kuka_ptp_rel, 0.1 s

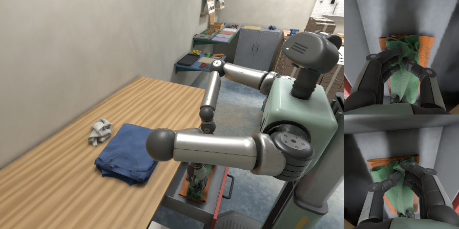R joints 95 19 -126 120 -58 -7 4, 345 -95 787, -9 -1 -100, -99 -4 9, 2, tips 0 -7 142, 23 7 144, 0 13 147, -23 7 145. L joints 92 23 -123 123 -60 -10 6, 336 104 788, -9 -1 -100, 100 2 -9, 5, tips 0 9 143, 23 -8 145, 0 -13 147, -23 -8 145. Torso joints 725. Base. Camera 204 737 1635, 34 -76 -55, -90 -43 3

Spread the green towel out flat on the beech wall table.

R: PTP_REL {A1 0.78, A2 0.09, A3 0.47, A4 1.44, A5 -0.59, A6 -0.75, A7 1.30}
R: GRIP(0.0)
L: PTP_REL {A1 0.86, A2 0.06, A3 0.45, A4 1.37, A5 -0.71, A6 -0.45, A7 1.33}
L: GRIP(0.0)
